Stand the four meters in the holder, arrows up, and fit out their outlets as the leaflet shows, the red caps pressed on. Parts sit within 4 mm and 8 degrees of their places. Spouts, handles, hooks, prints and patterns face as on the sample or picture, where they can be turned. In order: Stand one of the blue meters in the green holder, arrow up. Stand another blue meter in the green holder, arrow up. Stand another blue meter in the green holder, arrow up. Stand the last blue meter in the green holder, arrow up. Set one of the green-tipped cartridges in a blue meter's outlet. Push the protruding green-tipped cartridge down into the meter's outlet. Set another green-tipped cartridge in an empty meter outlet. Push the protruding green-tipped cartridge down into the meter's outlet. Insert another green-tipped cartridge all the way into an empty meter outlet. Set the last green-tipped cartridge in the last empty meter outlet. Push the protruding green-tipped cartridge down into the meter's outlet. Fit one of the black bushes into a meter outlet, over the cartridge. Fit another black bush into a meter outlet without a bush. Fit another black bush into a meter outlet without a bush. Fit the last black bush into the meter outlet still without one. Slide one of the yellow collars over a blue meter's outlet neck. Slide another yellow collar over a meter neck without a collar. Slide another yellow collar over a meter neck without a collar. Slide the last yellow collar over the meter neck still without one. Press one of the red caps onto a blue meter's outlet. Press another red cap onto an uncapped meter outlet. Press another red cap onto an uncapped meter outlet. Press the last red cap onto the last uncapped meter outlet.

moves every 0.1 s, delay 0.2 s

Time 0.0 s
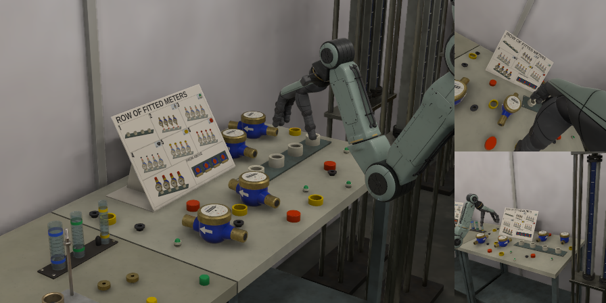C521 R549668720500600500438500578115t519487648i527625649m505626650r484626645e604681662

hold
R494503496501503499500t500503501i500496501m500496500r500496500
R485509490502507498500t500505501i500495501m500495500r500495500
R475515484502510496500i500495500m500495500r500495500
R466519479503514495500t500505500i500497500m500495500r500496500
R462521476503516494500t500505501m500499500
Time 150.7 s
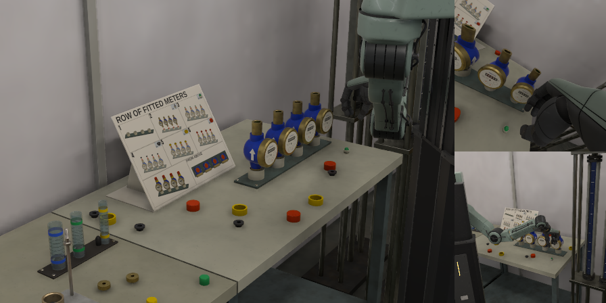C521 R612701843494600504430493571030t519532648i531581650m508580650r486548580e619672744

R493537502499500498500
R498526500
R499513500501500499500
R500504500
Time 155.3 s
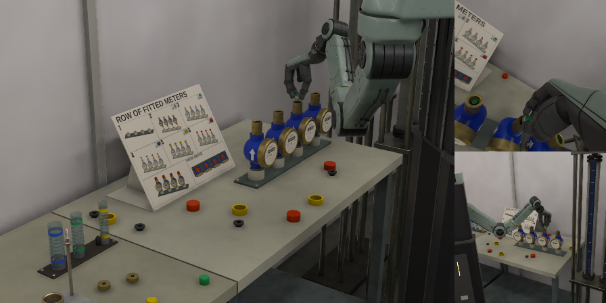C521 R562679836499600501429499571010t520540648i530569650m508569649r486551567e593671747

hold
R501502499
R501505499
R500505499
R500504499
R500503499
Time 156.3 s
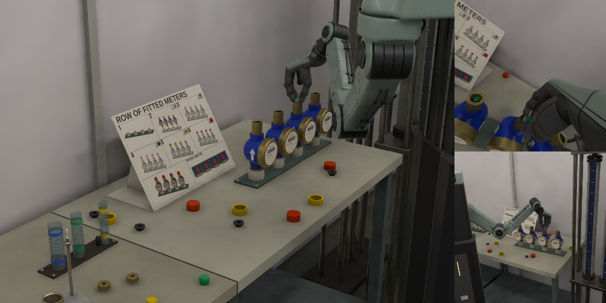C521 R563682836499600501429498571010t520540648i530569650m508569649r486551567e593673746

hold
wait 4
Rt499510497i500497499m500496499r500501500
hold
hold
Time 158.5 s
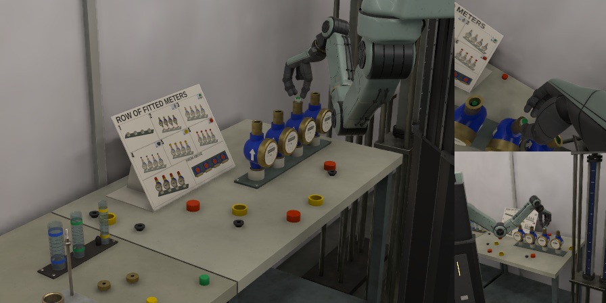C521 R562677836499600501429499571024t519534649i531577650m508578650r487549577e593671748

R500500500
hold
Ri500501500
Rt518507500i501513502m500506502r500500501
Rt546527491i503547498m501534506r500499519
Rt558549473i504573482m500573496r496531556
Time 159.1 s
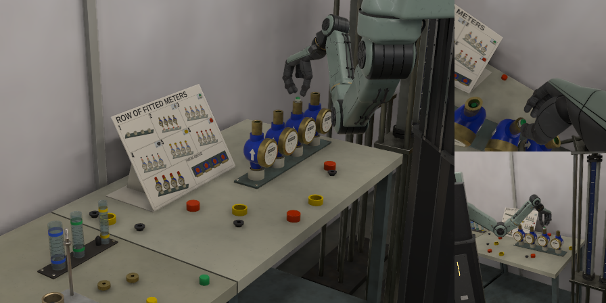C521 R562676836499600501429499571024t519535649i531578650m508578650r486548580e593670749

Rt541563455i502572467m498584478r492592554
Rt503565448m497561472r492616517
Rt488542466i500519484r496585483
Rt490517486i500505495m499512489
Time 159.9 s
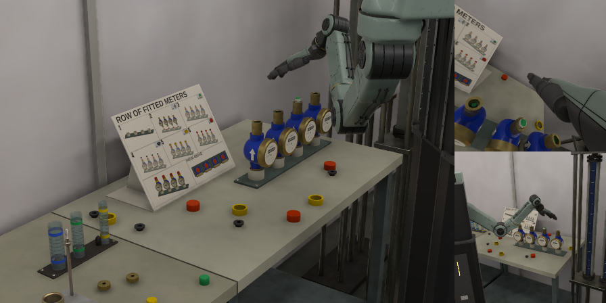C521 R562676836499600501429499571033t574621591i533667622m506678627r478668622e593670749

Rt462451495i500438500m503436443r507417444
Rm502481461r504465444
Rt485483494i500495499
Rt491496496i500497499m500499495r500499492
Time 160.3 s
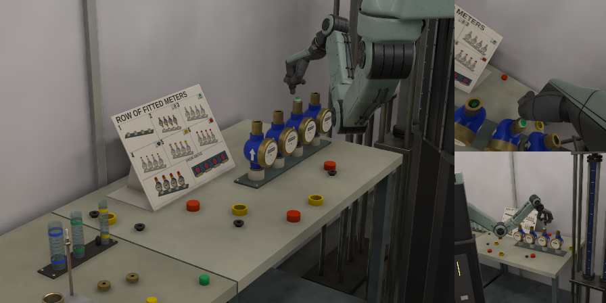C521 R562676836499600501429499571000t545573604i522568652m507555603r485554607e593670749

R501500500501500501500t496498497i500497499m500500498r500500497
R502500500503500506500t497498498i501496499r500500499
R504500499505500511500i500497499
R505500499507500513500t499500499
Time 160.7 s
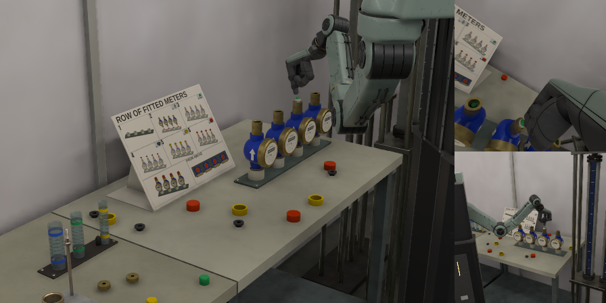C521 R562676836498600501429498571000t529554599i523561650m508552590r486548580e593670748

R505501499508500515500i500499500
R504502499507500514500
R504501499505501511500
R502500500503501506500
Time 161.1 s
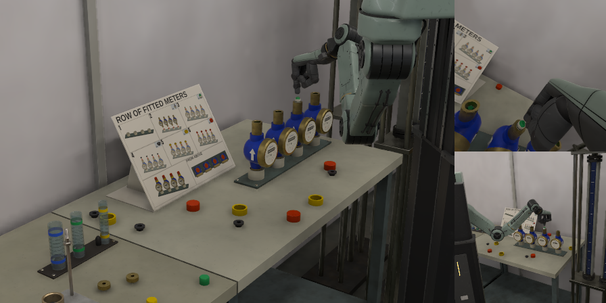C521 R563676836479597511432477569000t527553597i523558649m508552590r487548580e599677742

hold
R500500500
hold
hold
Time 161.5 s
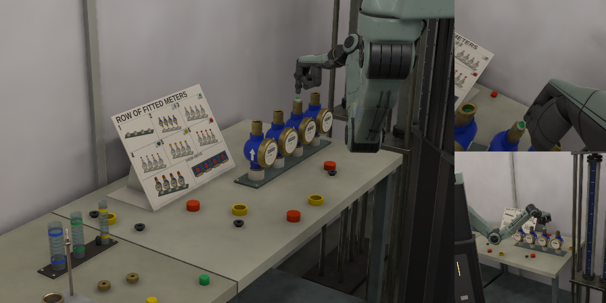C521 R564676836470594516435467569000t527553597i523557649m508552590r487548580e601681738

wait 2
R499506500500499500500
R499512500
R500512500
R500510499
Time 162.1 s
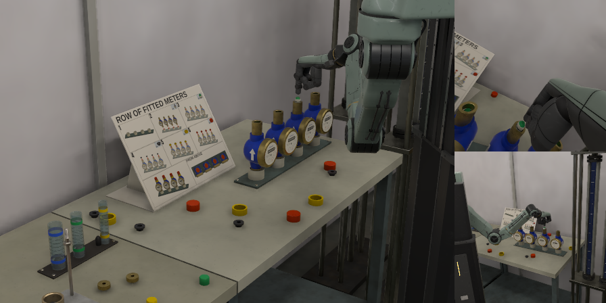C521 R564677836470594516435467568000t527553597i523557649m508552590r487548580e601681738

R501511499
R500512500
R500514501
R500516500
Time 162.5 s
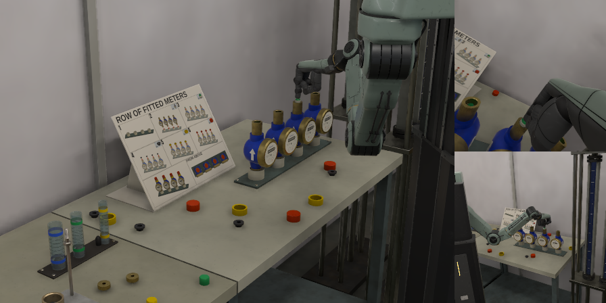C521 R564680836469594517435466568000t527553597i523557649m508552590r487548580e601682737

R500515500
R500515500
R500515500i500501500
R500515500
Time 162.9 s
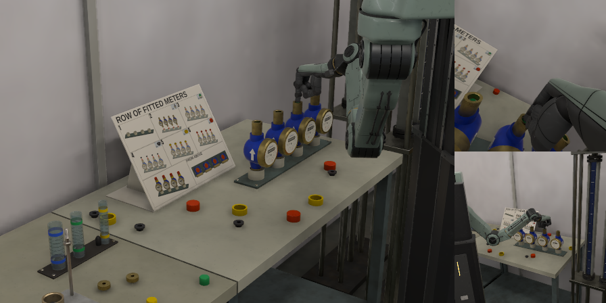C521 R564684836469594517435466568000t527553597i523557649m508552590r487548580e601683735

hold
R500511500i499503501
hold
hold
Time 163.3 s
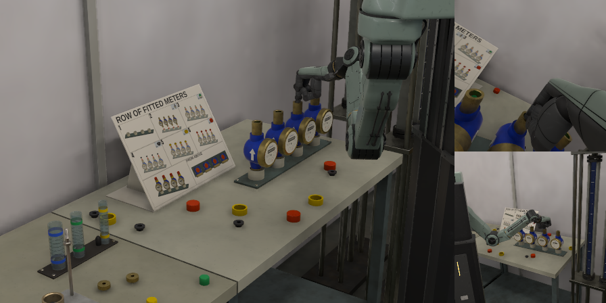C521 R564686836469593517435466568000t527552597i523557649m508552590r487548580e601684734

Ri500501500
hold
hold
R500505500
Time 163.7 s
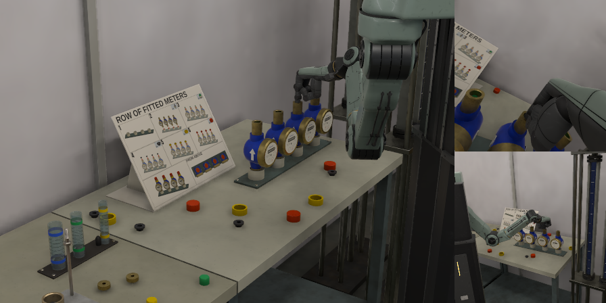C521 R564686836469593517435466568000t527553597i523559649m508552590r487548580e601684734

R500499500
R500492501i499502501
R500486500
R500482499i500501500
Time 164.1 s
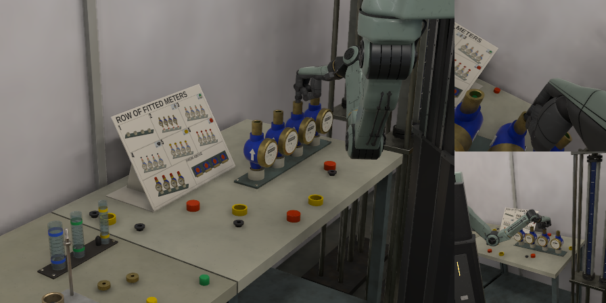C521 R564685836469594516435467568000t527552597i523557649m508552590r487548580e601684735

R500482499i500499500
R500489500
Ri500499500
hold
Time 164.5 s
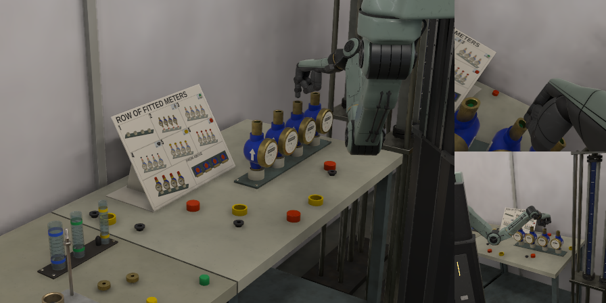C521 R564678836469594516435467568000t527553597i523558649m508552590r487548580e601681738

R500500500
hold
Rt500501509i499510503m500500505
Rt497491533i499530505m499503524
Rt494464550i502546504m499528549
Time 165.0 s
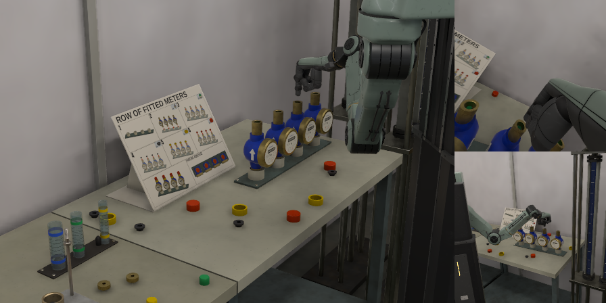C521 R564678836469594516435467568000t527553597i523558649m508552590r487548580e601681738

Rt494442540i505554498m500564551
Rt495445516i507538496m502566531
Rt498469499i506521495m502542508
Rt499487497m501517500
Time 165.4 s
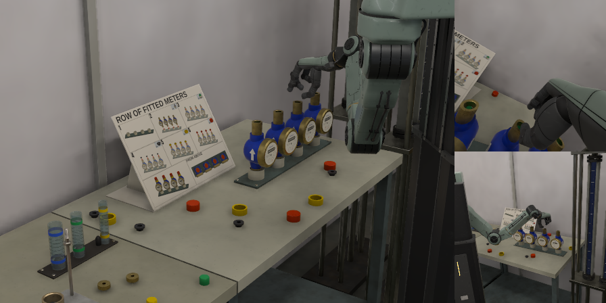C521 R564678836469594516435467568054t522520648i524604654m506581642r487548580e601681738

Ri502504499
hold
R497499495t500508501i501500499m500497499
R490496485500500499500t500512502i500494500m500493500
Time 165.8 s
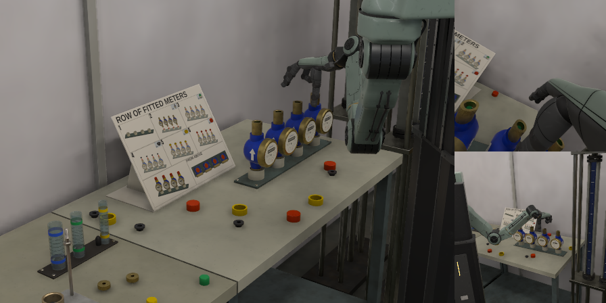C521 R564678836469594516435467568115t519487647i530621651m508625650r487548580e601681738

R482493474501500498500t500513501i500492500m500490500
R475491464501500497500t500511500i500492499m500489500
R471491458500500497500t500510500i500492499m500489500
R469491457500500497500t500510500i500491500m500490500
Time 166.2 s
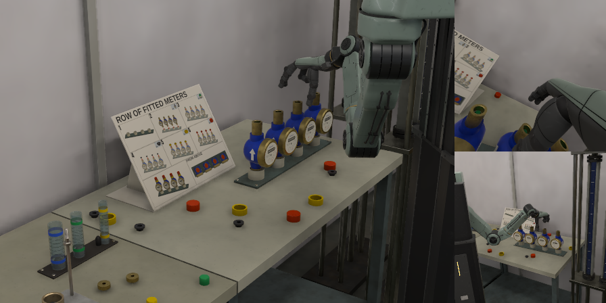C521 R560676830471594517434467568100t519498649i531616651m508618650r487548580e599684735

R469492457500499497500t500510500i500491500m500490500
R467494458499498497500t500510500i500490500m500489500
R465496460499498497500t500509500i500489500m500489500
R464499461499497497500t500509500i500489500m500489500
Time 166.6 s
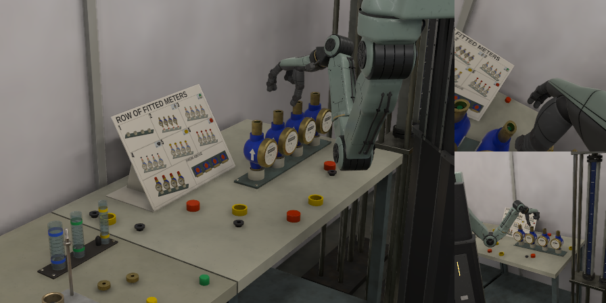C521 R547672811475595518433470568074t520511649i531604650m508605650r487548580e591690726

R463501462498495497500t500508500i500489500m500489500
R462504464498494497500t500500499i500499500m500499500
R461507466498493497500t500498500i500499500m500499500
R460509467497492498500t500501500i500497500m500497500
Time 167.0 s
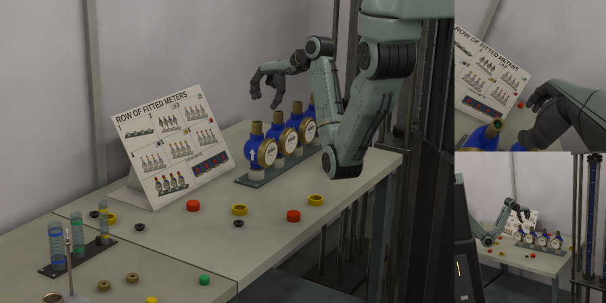C521 R531672793479597516428474565049t519522649i531590650m508590650r487548580e583693719

R459510468497492498500t500504500
R459511469498492497500t500501500i500499500m500499500
R459512469498492497500t500505499i500497499m500498499r500500499
R459512469498492498500t500502500i500499500m500499500r500500499
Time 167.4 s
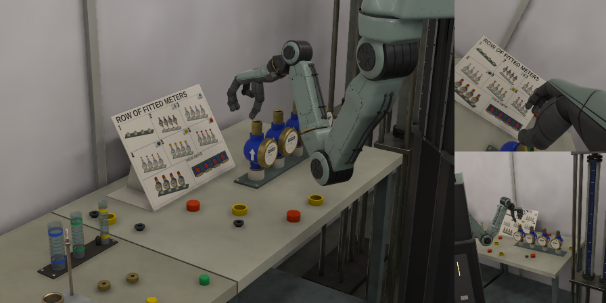C521 R513675778482598511421479557045t520523649i531587650m508587650r487548580e575694713

R459511469498492498500t500502500i500498500
R459511469498492497500i500501500m500501500r500500501
R459511470498492497500
R459512469498492497500
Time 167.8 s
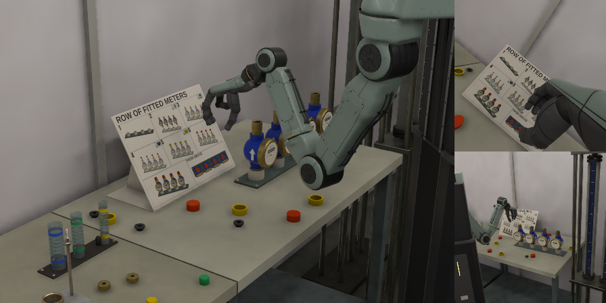C521 R495681764486599506413485547041t520526648i531585650m508586650r487548579e567694708

R458512469498491497500
R458511469498491498500
R459511469499492498500
R459511469499492497500
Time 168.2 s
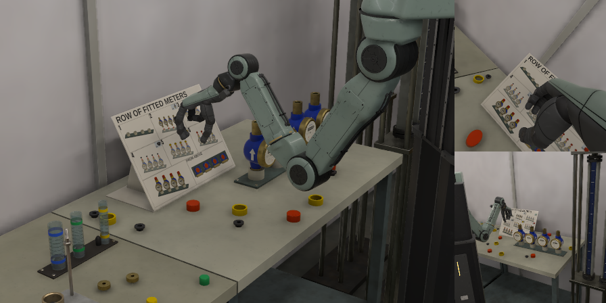C521 R476686750492600501407492536041t520526649i531586650m508587649r487548580e558693704

R459511469499492497500
R458513471499492498500
R457515473499492498500
R457516475500492499500
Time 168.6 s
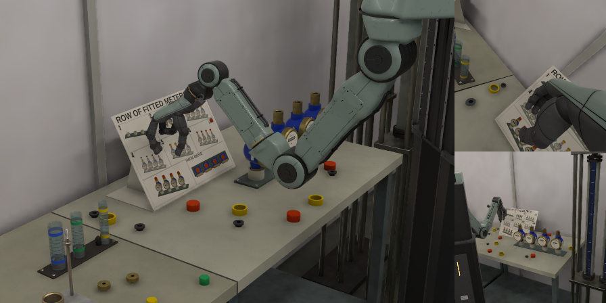C521 R458692735497600499403498524041t520526649i531586650m508587649r487548580e548689700

R456517477500492500500
R455520481500492500500
R456522486501492501500
R459523491501492502500
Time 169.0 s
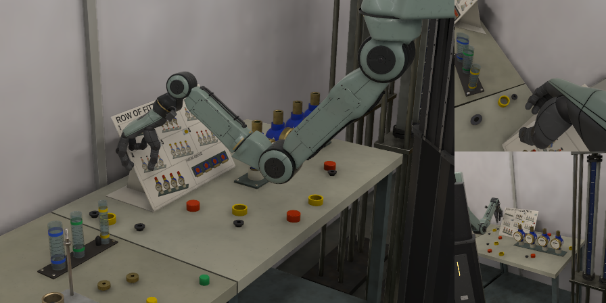C521 R439699724501600498401502512041t520526649i531586650m508587649r487548580e538683696

R462523495501493502500
R467522497501494503500
R471522498500495503500
R474521500500496503500
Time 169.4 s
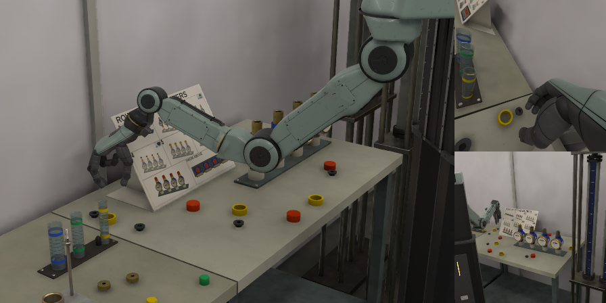C521 R420710719502600499400502499041t520526649i531586650m508587649r487548580e527674696

R481522501501497503500
R489522501501498502500
R496513501
hold
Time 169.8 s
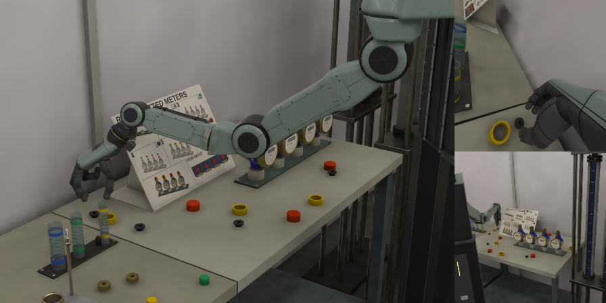C521 R409720717500600500400500492041t520526649i531586650m508587649r487548580e520666697

hold
R500500501
hold
hold
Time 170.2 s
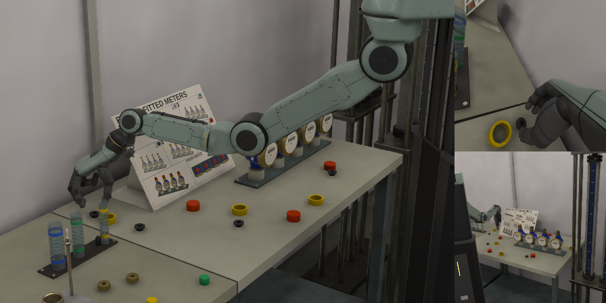C521 R408723717499600500400499491041t520526649i531586650m508587649r487548580e520665697

hold
hold
R500509500
R501519500t500501500i500499500m500499500
R501520500t500505500i500496500m500496500
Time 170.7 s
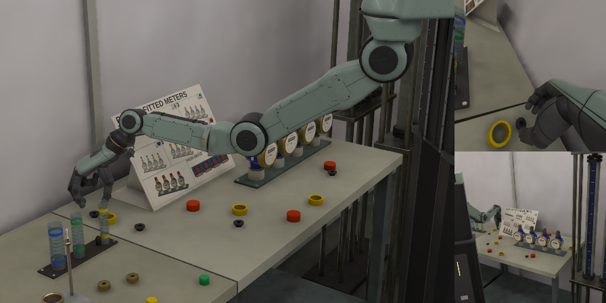C521 R408723718499600500400499492041t520526649i531586650m508587649r487548580e520665697

R500516501
R500509500t500504500i500496500m500496500
Rt500504500i500496500m500496500
Ri500496500m500496500
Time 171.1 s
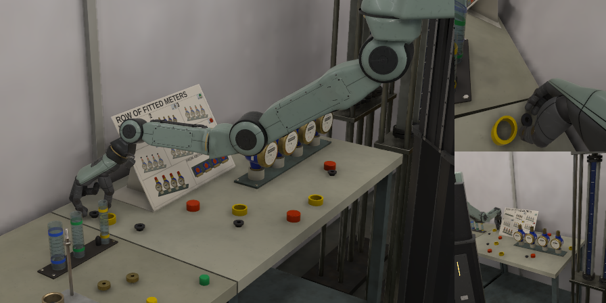C521 R408731718499600500400499491034t520530649i531583650m508584649r487548580e519664697

R500502500t500504500i500496500m500496500
Rt500504500i500496500m500496500
Rt500505500i500496500m500496500
Rt500501500i500498500m500496500
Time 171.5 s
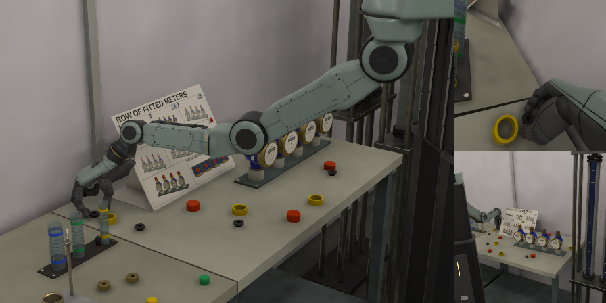C521 R408731718499600500400499491027t520532649i531578650m508579649r487548580e519664697

Rt500502499m501500500
Rt500506498i500498499m500499499r500500498
Rt501511498i499496499m500497499r500500496
R500500500
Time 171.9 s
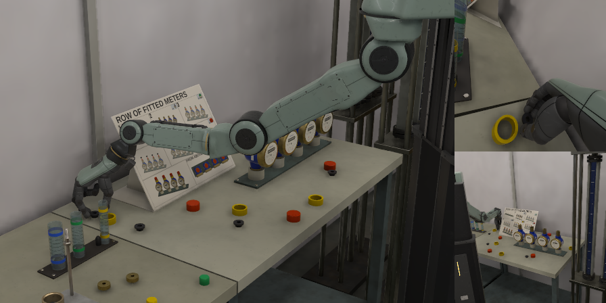C521 R408731718499600500400499492024t520533649i531576650m508576650r487548580e519664697

R502489500m500496499r500500496
R504478500501501501500i499495499r500500497
R510475501503502502500r500500497
R515477501505503502500r500500497
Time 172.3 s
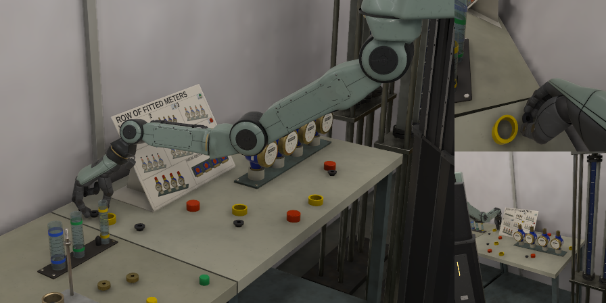C521 R408730718499600500400499492022t520535649i531577650m508577650r487548576e520665697

R517479501506503502500
R517479501506504502500r500501497
R521477502507505502500
R525474502508505502500r500501497
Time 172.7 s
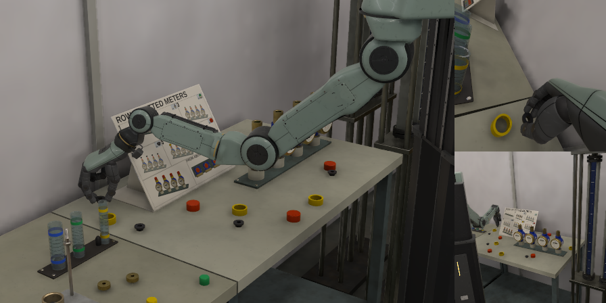C521 R414719719495600507400495495022t520535649i530576650m509576650r487548572e527675694

R530472504509506503500
R535470509510507503500r500501498
R538471514508506501500
R538474520506505500500r500502499
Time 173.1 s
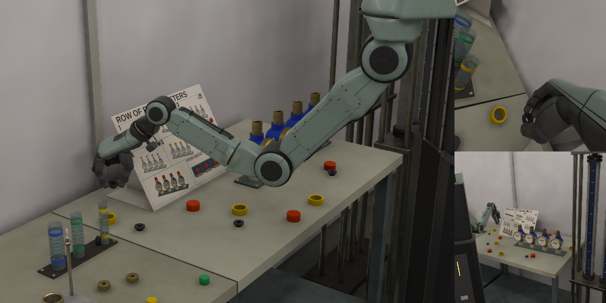C521 R425707720491598520401490503022t520535649i530576650m509576650r487550569e537684689

R538478526504505500500
R539482530502504499500
R538485533500503499500
R537488536498502498500
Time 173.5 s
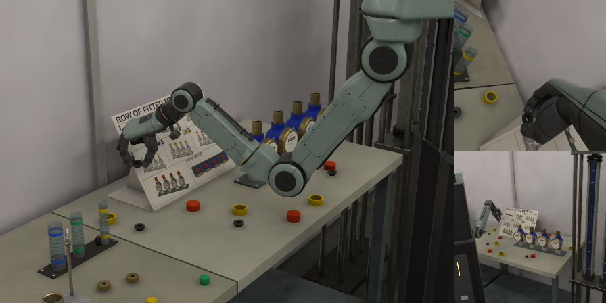C521 R442696729490595530401487510022t520535649i530576650m509576650r487552567e546690689

R536490538497502498500
R536491538496502498500
R536491538496501498500
R536490538497501498500
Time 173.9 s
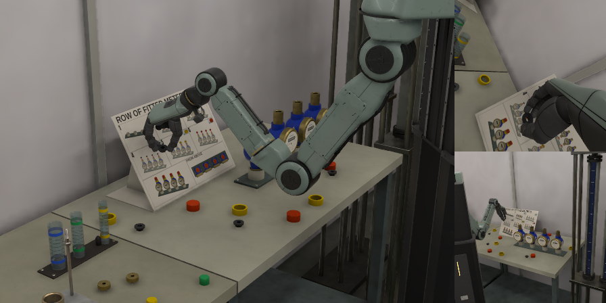C521 R458690744492596528402488514022t520535649i530576650m509576650r487552567e551692696

R536491538497501499500
R536492538496501499500
R536492538496502498500
R535491537496502498500
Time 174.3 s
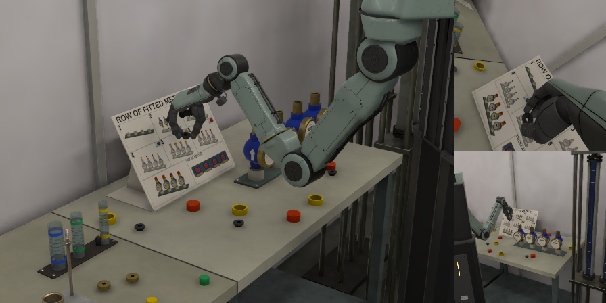C521 R474686761494597523402490516022t520535649i530576650m509576650r487552567e556691707

R535491537496501499500
R535491537496501499500
R536491537496502499500
R536491537497502499500t501508498m499495498
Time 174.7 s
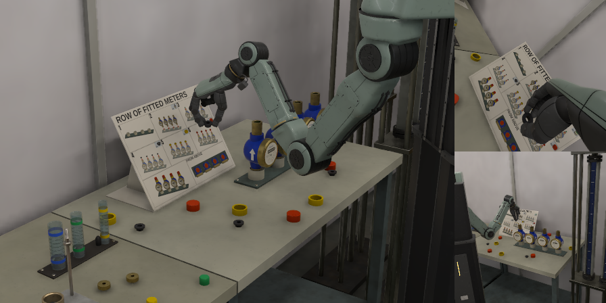C521 R491682778496599517402493518022t520535649i530576650m509576650r487552567e561687719

R536492537497502499500
R537492536497502499500
R537493535497502499500
R538494534497503499500
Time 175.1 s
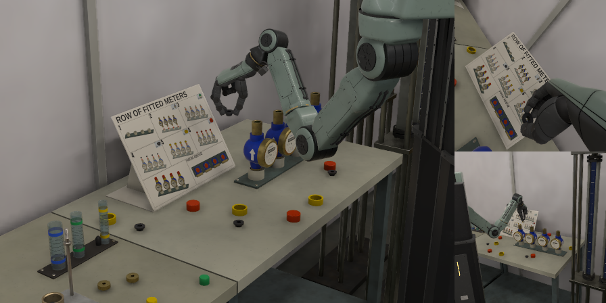C521 R507679794497599511402495521022t520535649i530576650m508576650r487552567e567681731

R539495534498504499500
R540496533499504499500
R541497531498504500500
R542498530498505500500
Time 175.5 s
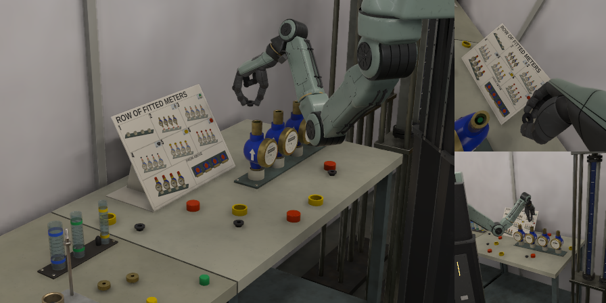C521 R524676809499600506403497525022t520535649i530576650m508576650r487552567e575675741

R543498529499506500500
R543499529500507500500
R542501527500507500500
R541503526499506500500
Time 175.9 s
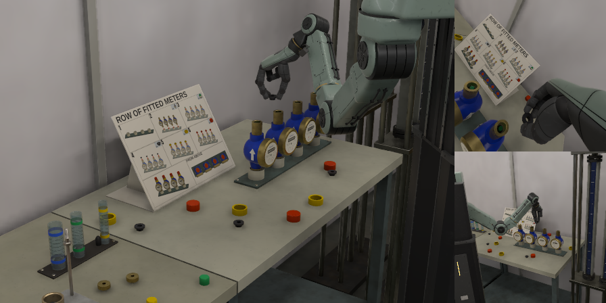C521 R543675823499600503405498533022t520535649i530576650m508576650r487552567e585669748

R533508521499505499500
R520514513500503499500
R508514505
R502507501
